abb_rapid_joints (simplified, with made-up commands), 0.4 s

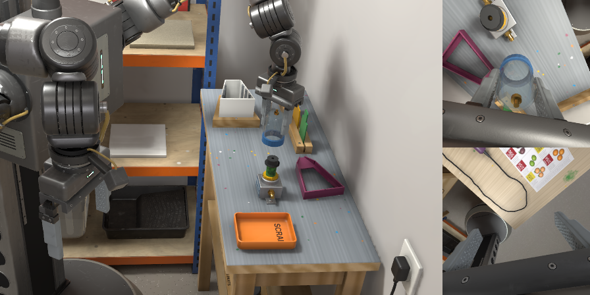R joints -19 142 25 97 -78 47 124, 450 -451 292, 0 0 -100, 0 -100 0, 110. L joints 128 24 -127 101 -64 30 56, 534 225 141, 0 0 -100, -96 29 0, 50. Torso joints 648. Base. Camera 905 -1029 926, -31 77 -55, 91 42 7
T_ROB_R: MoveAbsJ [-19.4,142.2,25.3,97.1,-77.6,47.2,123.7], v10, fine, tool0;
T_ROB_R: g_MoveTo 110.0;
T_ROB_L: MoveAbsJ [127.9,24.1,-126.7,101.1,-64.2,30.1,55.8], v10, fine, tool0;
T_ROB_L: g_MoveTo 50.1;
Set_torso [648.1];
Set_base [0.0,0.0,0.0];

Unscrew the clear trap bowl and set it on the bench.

T_ROB_R: MoveAbsJ [-19.4,142.1,25.3,97.1,-77.6,47.1,123.7], v10, fine, tool0;
T_ROB_L: MoveAbsJ [121.5,30.5,-126.3,106.1,-64.2,20.5,5.1], v200, fine, tool0;
T_ROB_L: g_MoveTo 40.5;
